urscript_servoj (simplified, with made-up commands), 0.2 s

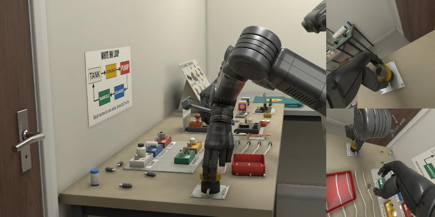R joints 113 60 -76 125 -87 73 -152, 433 -155 154, 0 0 -100, 76 65 0, 42, tips 15 18 124, 24 75 125, 6 75 125, -10 40 66, -21 39 60. L joints 134 7 -120 103 108 -97 170, 448 86 55, 7 0 -100, -6 -100 0, 49, tips 15 -14 124, 25 -78 125, 5 -78 126, -10 -42 56, -22 -42 51. Torso joints 168. Base. Camera 427 1301 445, 12 -98 -17, -99 -12 -2
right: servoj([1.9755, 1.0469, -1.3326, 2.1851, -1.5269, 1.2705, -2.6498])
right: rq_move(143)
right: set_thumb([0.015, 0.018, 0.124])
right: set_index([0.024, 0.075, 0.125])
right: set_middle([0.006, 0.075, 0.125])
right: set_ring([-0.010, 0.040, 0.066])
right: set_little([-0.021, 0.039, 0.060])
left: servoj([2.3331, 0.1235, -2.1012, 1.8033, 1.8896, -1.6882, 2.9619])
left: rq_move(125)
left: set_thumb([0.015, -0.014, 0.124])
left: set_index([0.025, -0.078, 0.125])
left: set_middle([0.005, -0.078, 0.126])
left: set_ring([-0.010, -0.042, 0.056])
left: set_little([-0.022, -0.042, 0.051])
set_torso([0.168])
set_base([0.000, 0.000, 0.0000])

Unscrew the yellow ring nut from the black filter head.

right: servoj([1.9752, 1.0481, -1.3324, 2.1863, -1.5267, 1.2697, -2.6495])
right: rq_move(145)
right: set_index([0.024, 0.075, 0.126])
right: set_ring([-0.010, 0.040, 0.067])
left: servoj([2.3281, 0.1162, -2.0987, 1.7811, 1.9162, -1.6996, 2.9906])
left: rq_move(164)
left: set_thumb([0.019, -0.050, 0.114])
left: set_index([0.022, -0.056, 0.121])
left: set_middle([0.005, -0.057, 0.119])
left: set_little([-0.021, -0.042, 0.051])
set_base([0.000, 0.000, -0.0004])
